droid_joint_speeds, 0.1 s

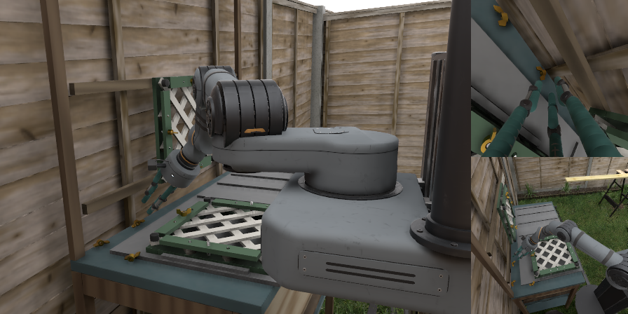R joints -13 71 77 59 59 40 -39, 658 -396 67, 67 -9 -74, 74 9 66, 32. Torso joints 864. Base. Camera 27 612 476, 32 -92 -22, -94 -33 -1

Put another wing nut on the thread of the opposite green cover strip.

[0.69, -0.76, 0.08, -0.25, -0.69, 0.49, -0.03, 0.76, -0.001, 0.000, 0.000, 0.00]
